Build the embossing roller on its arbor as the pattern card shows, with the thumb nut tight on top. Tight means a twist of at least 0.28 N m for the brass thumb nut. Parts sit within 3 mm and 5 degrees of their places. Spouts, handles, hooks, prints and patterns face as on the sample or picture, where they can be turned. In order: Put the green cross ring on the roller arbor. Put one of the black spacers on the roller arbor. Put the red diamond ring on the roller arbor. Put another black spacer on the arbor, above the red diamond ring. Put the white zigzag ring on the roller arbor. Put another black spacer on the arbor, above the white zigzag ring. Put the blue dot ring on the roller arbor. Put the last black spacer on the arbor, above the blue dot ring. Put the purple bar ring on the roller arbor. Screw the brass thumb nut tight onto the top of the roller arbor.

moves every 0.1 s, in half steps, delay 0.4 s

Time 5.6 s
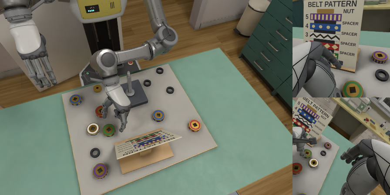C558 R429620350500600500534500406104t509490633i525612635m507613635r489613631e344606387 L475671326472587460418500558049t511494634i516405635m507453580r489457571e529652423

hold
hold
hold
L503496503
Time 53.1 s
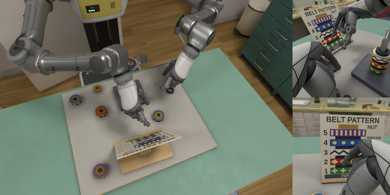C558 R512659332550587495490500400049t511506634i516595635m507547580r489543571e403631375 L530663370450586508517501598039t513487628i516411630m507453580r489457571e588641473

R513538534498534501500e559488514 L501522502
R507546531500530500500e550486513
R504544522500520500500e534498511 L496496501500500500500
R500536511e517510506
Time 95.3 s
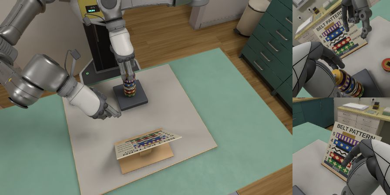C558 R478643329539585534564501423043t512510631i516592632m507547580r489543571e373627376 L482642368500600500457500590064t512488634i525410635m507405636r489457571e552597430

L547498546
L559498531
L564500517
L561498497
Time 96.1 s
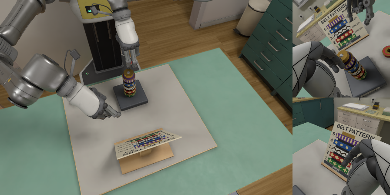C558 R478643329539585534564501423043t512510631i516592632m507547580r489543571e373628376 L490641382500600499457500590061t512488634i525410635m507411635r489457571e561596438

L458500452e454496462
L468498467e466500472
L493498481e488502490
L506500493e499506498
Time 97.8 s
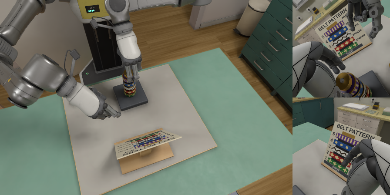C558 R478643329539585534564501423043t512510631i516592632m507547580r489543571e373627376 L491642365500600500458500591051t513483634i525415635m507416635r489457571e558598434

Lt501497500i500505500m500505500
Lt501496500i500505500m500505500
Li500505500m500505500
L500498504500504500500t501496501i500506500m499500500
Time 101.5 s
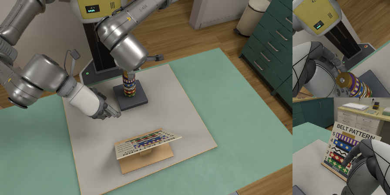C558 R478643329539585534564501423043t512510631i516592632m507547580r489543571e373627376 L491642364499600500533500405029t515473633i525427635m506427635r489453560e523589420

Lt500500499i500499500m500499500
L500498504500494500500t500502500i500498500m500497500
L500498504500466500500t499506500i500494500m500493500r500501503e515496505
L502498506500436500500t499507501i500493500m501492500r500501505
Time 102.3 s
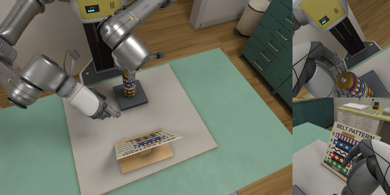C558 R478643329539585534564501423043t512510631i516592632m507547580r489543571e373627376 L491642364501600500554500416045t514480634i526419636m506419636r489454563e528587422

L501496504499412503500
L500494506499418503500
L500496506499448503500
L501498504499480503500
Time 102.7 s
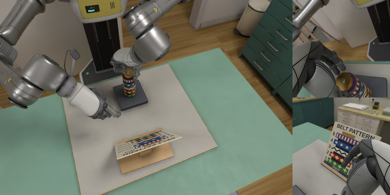C558 R478643329539585534564501423043t512510631i516592632m507547580r489543571e373628376 L491642364501600501593499464048t513481634i526417636m507417636r489456570e547587431

hold
hold
L501498502500502500500t500497500i500503500m500502500
Lt501494500i500506500m500506500
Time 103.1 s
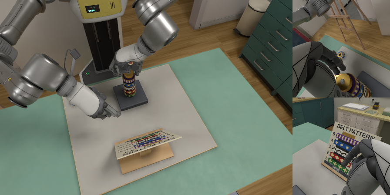C558 R478643330539585534564501423043t512510631i516592632m507547580r489543571e373627376 L491642365500600500600500502048t513481634i526417636m507417636r490457571e556582439

Li500506500
Lt501495500i500506500m500506500
Lt501495500i500506500m500506500
Lt501495500i500506500m500506500
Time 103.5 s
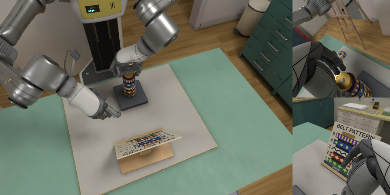C558 R478643329539585534564501423043t512510631i516592632m507547580r489543571e373627376 L491642365500600501600500501045t514480634i526419636m507418636r490457571e556582439

Lt500501500i500501500m500506500
Lt501487497i499507498m500506498r500500499
L501498504500502500500t503473492i498513496m499511495r500500497
Lt503467489i498515495m499513493
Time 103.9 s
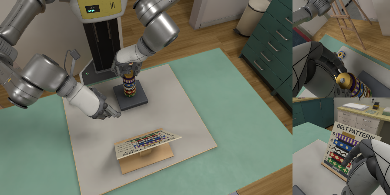C558 R478643329539585534564501423043t512510631i516592632m507547580r489543571e373627376 L491642365500600501600500501032t514475635i526426636m507426636r490457571e556583438

Lt503469489m500514494r500500497
L499496503500504500500t503468489i498517495m500515494r500500497
L499496503500520500500t503467489r500500497
L500496504498540501500t503465487i497518494m499516493r500500497e474526469
L500498504498554501500t504464487m500517493r500499497
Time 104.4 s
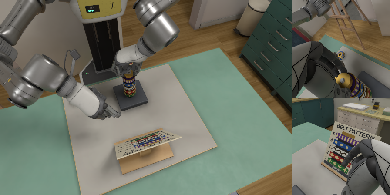C558 R478643329539585534564501423043t512510631i516592632m507547580r489543571e373627376 L491642365500600501600500500029t515473634i526428635m506428635r490457569e556583438

L499498503500558500500t504464487i497519494r500499497
L499496503500554500500t503465487e445526456
L500498504500548500500t503465487r500499498
L500498504499532498500t503465487
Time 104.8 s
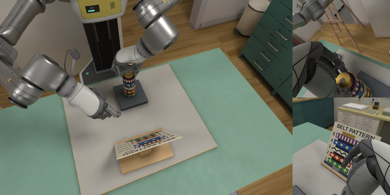C558 R478643329539585534564501423043t512510631i516592632m507547580r489543571e373627376 L491642365500600500599501486028t515473634i526428635m506428635r490457565e553585436

Lt503464487m500515494r499499499
Lt503464486m500513494r499498499
L504496509500502500500t503464486
Lt502472491i498515496m500510496
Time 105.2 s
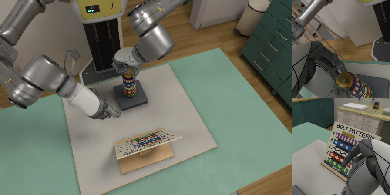C558 R478643329539585534564501423043t512510631i516592632m507547580r489543571e373627376 L491642364499600500587501451028t515473634i526427636m506429635r490456562e545590428

L503496507500500500500t500490498i499505499m500504499r500501500
Lt500501500i500499500m500499500r500501501
hold
Li500499500
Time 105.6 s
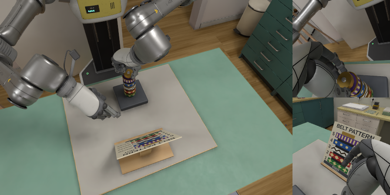C558 R478643329539585534564501423043t512510631i516592632m507547580r489543571e373627376 L491642364500600500584500446027t515472634i526427636m506431635r489453560e543591427

L504498505500498500500t500499500i500499500m500500499
Lt500501500i500497500m500498500
L501486504t499504499i500494499m501493499r500501503
L501470504t499508499i500492500m501489500r500501505
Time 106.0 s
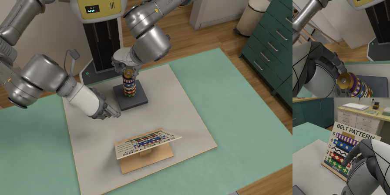C558 R478643329539585534564501423043t512510631i516592632m507547580r489543571e373627376 L491642364500600500584500446033t514476634i526426636m506428635r489454561e543590427

L506452500t499509500i500491500m501488500r501501506
L511442494t499508500i500490500m500490500r501501506e472478493
L518440487t499508500i500490500m500491500r500501505
L525444482t499509500i500489500m500490500r500501503
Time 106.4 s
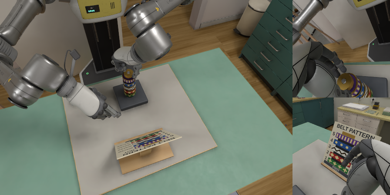C558 R478643329539585534564501423043t512510631i516592632m507547580r489543571e373627376 L491639365500600500585501447043t514480634i526420635m506421635r489455564e543589428

L522456485t498510500i500489500m500489500
L515470490t499509500m500491500r500500501
L509484496m500495500
hold
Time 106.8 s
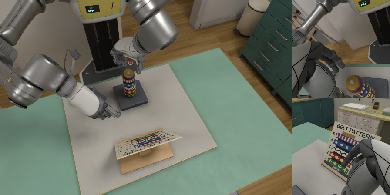C558 R478643329539585534564501423043t512510631i516592632m507547580r489543571e373627376 L494628362499600500585501447064t512489634i526408636m507409635r489456570e540585427

hold
hold
hold
hold
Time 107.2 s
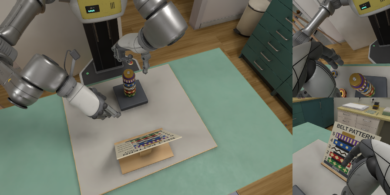C558 R478643329539585534564501423043t512510631i516592632m507547580r489543571e373627376 L497623359499600500585501447084t510499634i526399636m507399635r489456571e535584426

hold
hold
hold
hold
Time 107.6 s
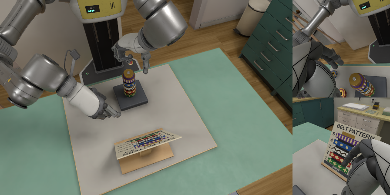C558 R478643329539585534564501423043t512510631i516592632m507547580r489543571e373627376 L497623359500600500585500447084t510500634i526399636m507399635r489456571e535584426

hold
hold
hold
hold
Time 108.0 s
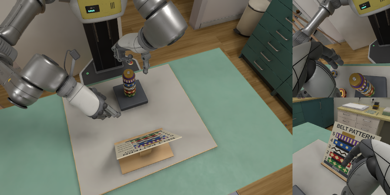C558 R478643329539585534564501423043t512510631i516592632m507547580r489543571e373627376 L497623359500600500585500447084t510500634i526399636m507399635r489456571e535584426

done
